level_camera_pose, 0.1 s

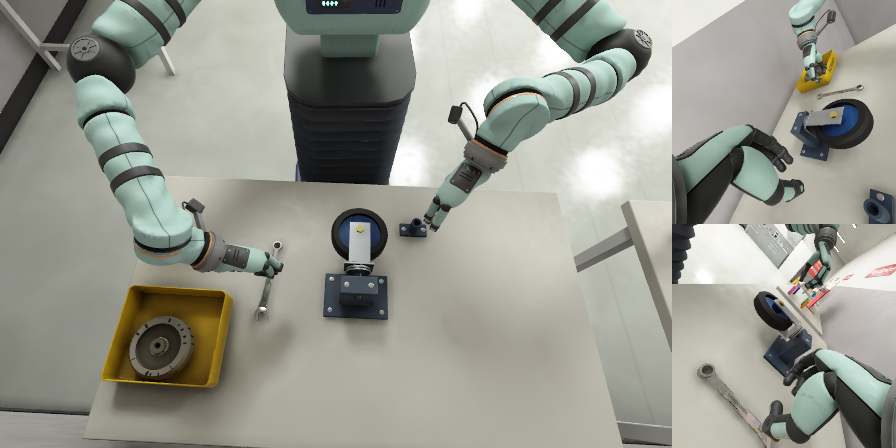R -137 637 206, 8 100 -1, 99 -8 -13, 14, tips 14 21 91, 14 58 92, 5 37 62. L 181 549 283, -6 100 -7, 60 9 79, 21, tips 13 -22 105, 18 -56 105, 3 -56 105. Base. Camera 720, 1 90 43, 100 -1 0
R466659302508600499599492487014t500500500i500500500m500500500 L545637321494600493560509579021t500500500i500500500m500500500 B500500500

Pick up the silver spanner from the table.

R466669302507600498599493487014 Lt500501500i500499500
